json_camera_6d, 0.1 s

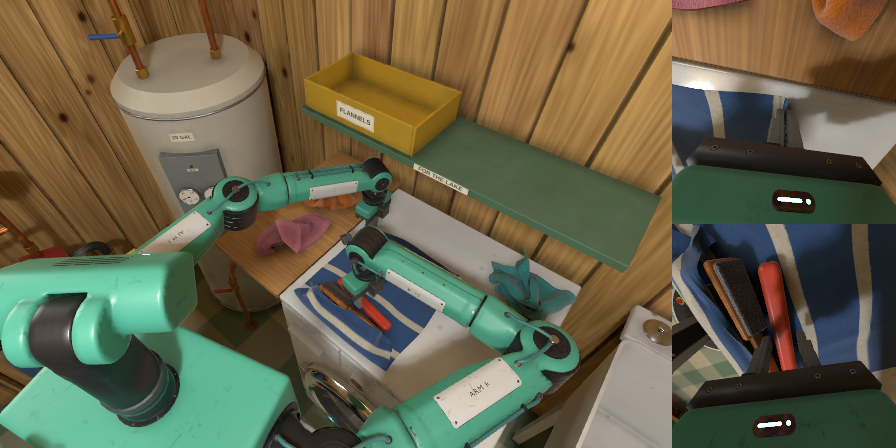R 74 188 978, 3 66 75, 77 -49 41, 37. L 111 8 1171, 3 66 75, 65 -58 49, 2. Base. Camera 899, -3 -66 -75
{"right": {"position": [0.074, 0.188, 0.978], "rotation": [-0.638, -0.563, 0.526, 0.770, -0.493, 0.406], "gripper": 0.037}, "left": {"position": [0.111, 0.008, 1.171], "rotation": [-0.757, -0.475, 0.449, 0.653, -0.582, 0.485], "gripper": 0.002}, "base": [0.000, 0.000, 0.000]}

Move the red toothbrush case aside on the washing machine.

{"right": {"position": [0.075, 0.194, 0.984], "rotation": [-0.635, -0.565, 0.527, 0.772, -0.493, 0.401], "gripper": 0.037}, "left": {"position": [0.111, 0.011, 1.174], "rotation": [-0.757, -0.474, 0.450, 0.653, -0.581, 0.485], "gripper": 0.000}, "base": [0.000, 0.000, 0.000]}
